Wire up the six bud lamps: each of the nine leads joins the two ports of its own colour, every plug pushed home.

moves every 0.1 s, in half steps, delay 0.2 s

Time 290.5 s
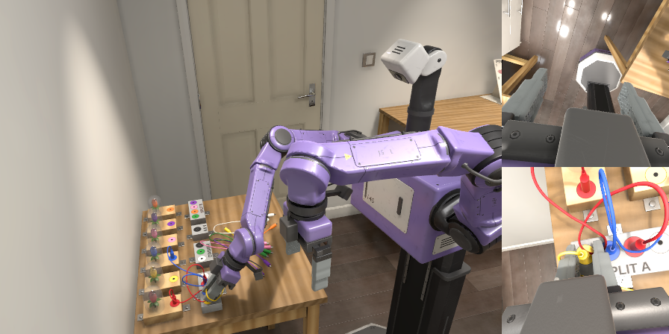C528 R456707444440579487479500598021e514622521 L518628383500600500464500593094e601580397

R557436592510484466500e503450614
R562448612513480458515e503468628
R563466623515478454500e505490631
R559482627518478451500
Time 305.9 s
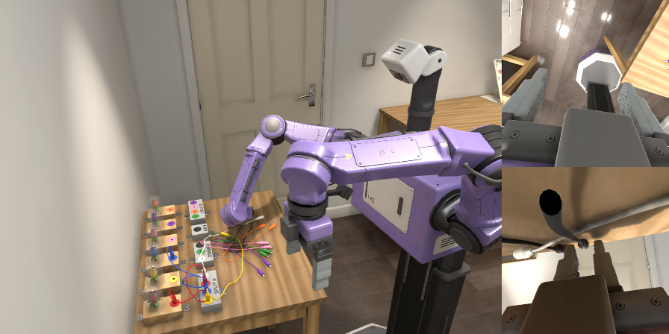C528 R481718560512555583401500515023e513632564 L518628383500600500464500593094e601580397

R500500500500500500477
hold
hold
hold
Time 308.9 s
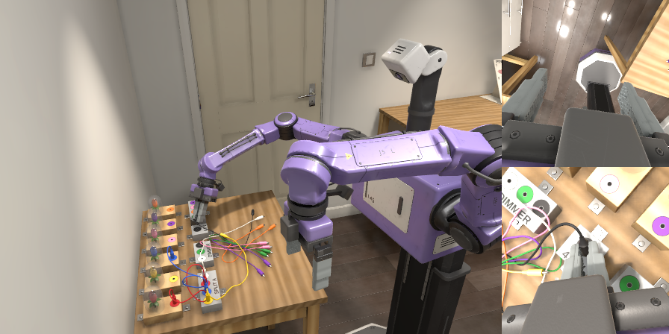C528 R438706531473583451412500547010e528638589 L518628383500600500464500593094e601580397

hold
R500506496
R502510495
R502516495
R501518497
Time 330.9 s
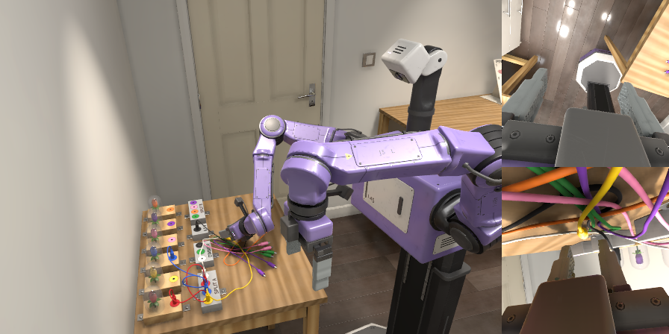C528 R464711523439557554433499426036e512627558 L518628383500600500464500593094e601580397

hold
hold
hold
R505512502498502496480
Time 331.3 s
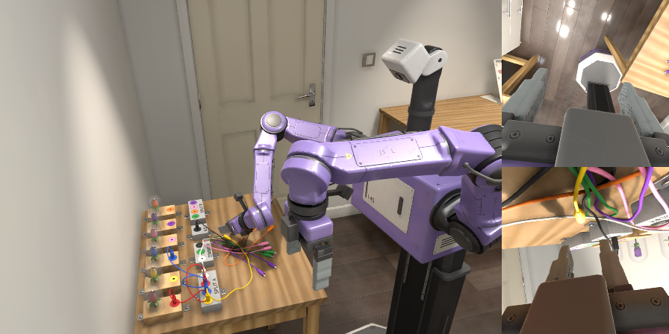C528 R464708523439557555433499426036e513626559 L518628383500600500464500593094e601580397

R510526502497504495500
R510534502497504495500
R504534500
R498526496e494518487
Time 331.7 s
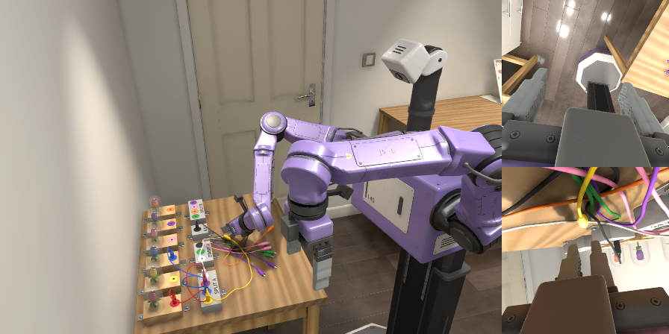C528 R465711523441559555432500427016e512627558 L518628383500600500464500593094e601580397

R495518494e495516489
R495516494e496514491
R497518495e496514491
R499516498
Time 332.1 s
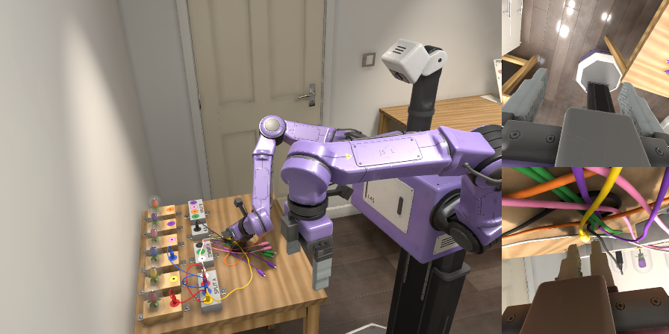C528 R465715523442560555431500427016e512630556 L518628383500600500464500593094e601580397

R500514500
hold
hold
R500502500
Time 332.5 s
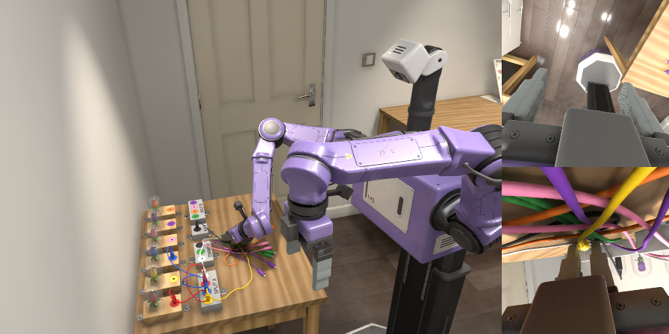C528 R464717522441560555432500427016e511631556 L518628383500600500464500593094e601580397

R500502500500500500484
hold
hold
hold
hold
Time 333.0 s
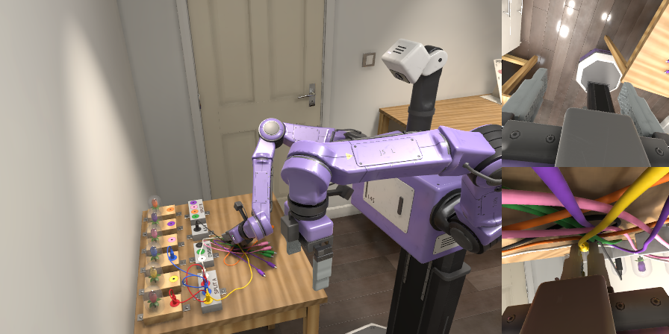C528 R464718522441559555432500427010e511631555 L518628383500600500464500593094e601580397

hold
hold
hold
R500484500497502495500
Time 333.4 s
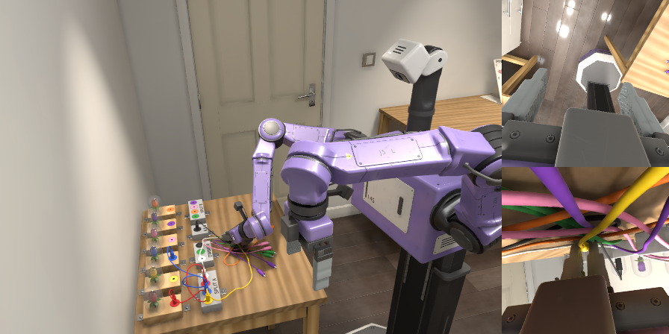C528 R464718522441559555432500427010e511631555 L518628383500600500464500593094e601580397

R499466498494504492500
R498444496489508487500
R499432494486510485500e516468537
R500428491482514482500e517468534
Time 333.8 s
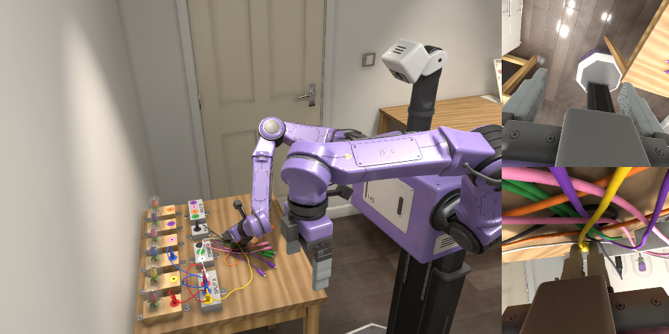C528 R464714522444562554431500428010e512628558 L518628383500600500464500593094e601580397

R499432489479514481500e516474532
R498442487481514485500e513478522
R499454489485512487500
R501472493491506491500
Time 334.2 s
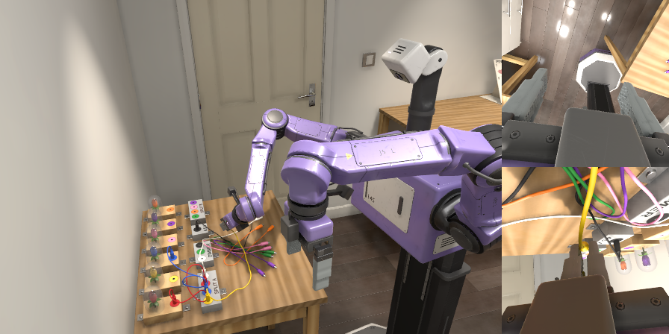C528 R464702521455573551425500434010e515623564 L518628383500600500464500593094e601580397

hold
hold
hold
hold
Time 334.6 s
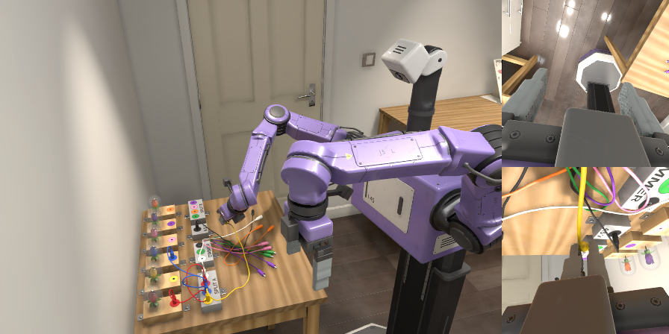C528 R464698519461578548423500436010e516622565 L518628383500600500464500593094e601580397

R492492488493510495500
R485482474482522487500
R475472454470534479500
R469466442462540477500
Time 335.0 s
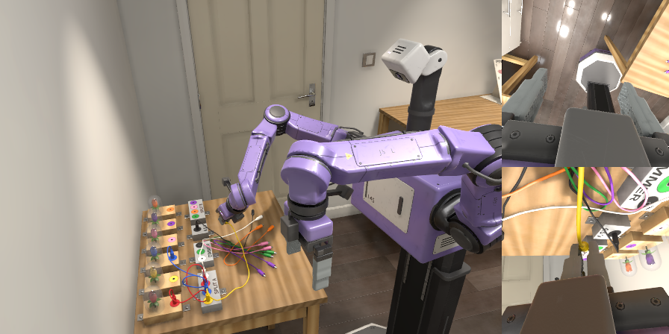C528 R463696518465581547420500441010e515621563 L518628383500600500464500593094e601580397

R464464433453546477500
R461462430448550477500e488510463
R458462429444550481500e486516467
R455466428444552486500e488520472
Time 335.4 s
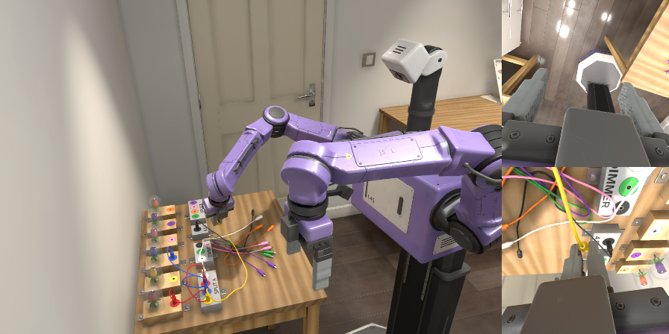C528 R457691507488594531407500464010e514621556 L518628383500600500464500593094e601580397

R453470427444552490500
R450476427444552495500
R444480423442552500500
R438488421444552504500
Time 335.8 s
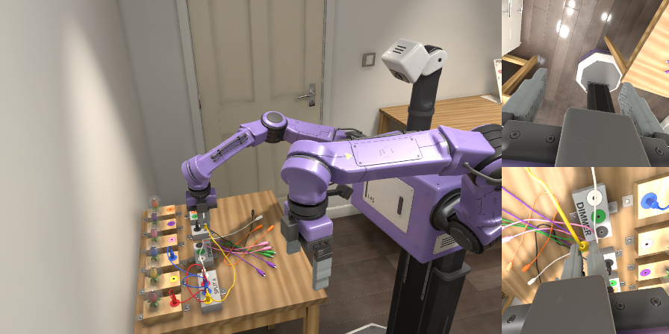C528 R449685495500600499400500494010e512624551 L518628383500600500464500593094e601580397

R432496418445550507500
R427506416450548512500
R423520413452548515500
R426536414455546518500
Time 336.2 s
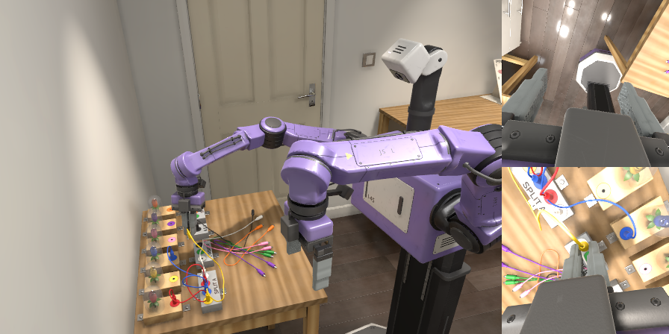C528 R438684481493594468403501524010e510628547 L518628383500600500464500593094e601580397

R443564430467536514500e492554475
R461588453479522511500
R480596474
R491588491496504504500
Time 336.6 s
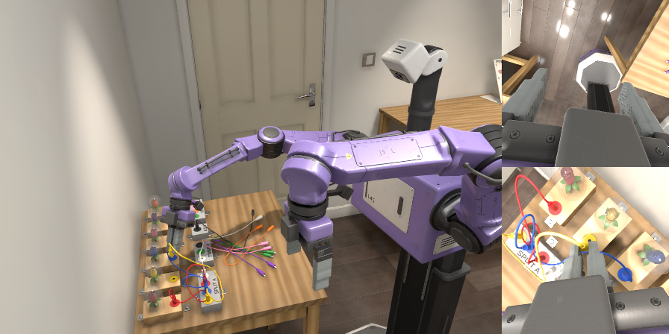C528 R428691469478585453410501544010e509634543 L518628383500600500464500593094e601580397

R502564504
R508540512
R508520512
hold
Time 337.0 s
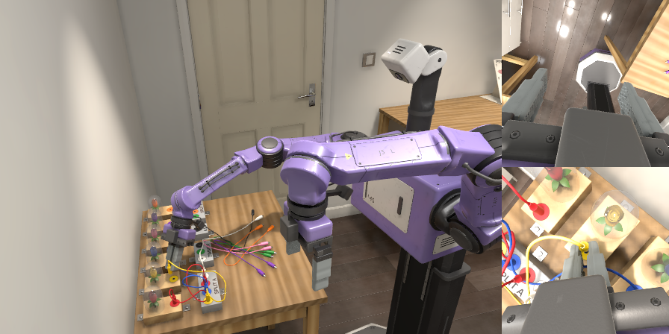C528 R426705468474583451412500547010e509642541 L518628383500600500464500593094e601580397

hold
R503500501
hold
hold
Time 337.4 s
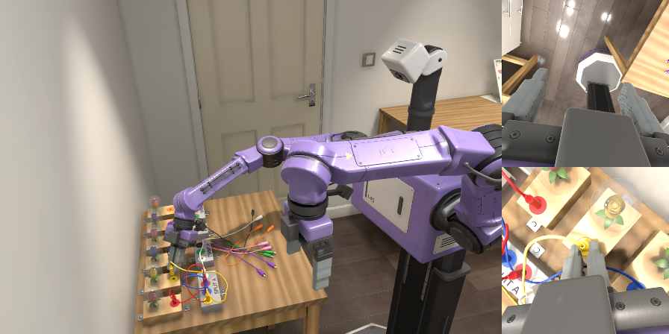C528 R427706469474583451412500547010e509643542 L518628383500600500464500593094e601580397

R502504499
R501510497
R501514497
R499518498
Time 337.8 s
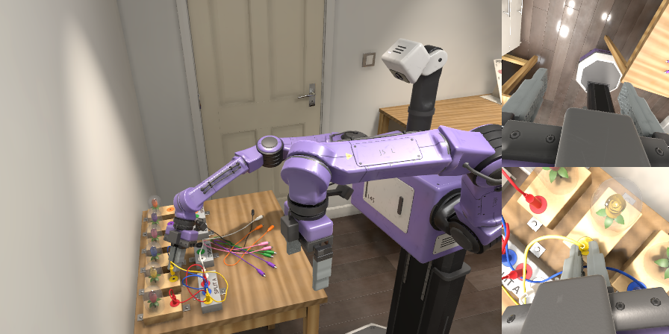C528 R427707468474583451412500547010e509643542 L518628383500600500464500593094e601580397

R500520500
R500524500
R501528502
R500532500
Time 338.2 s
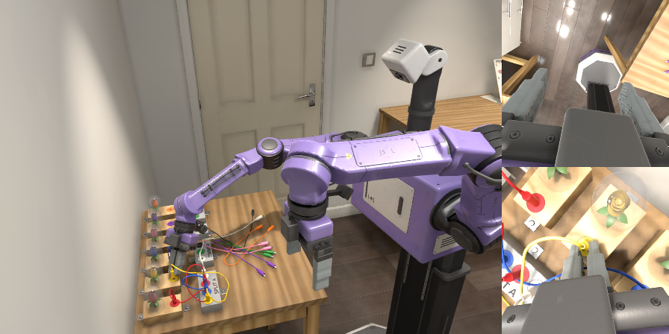C528 R427709468474583451412500547010e509644542 L519628383500600500464500593094e601580397

R500530500
hold
hold
hold
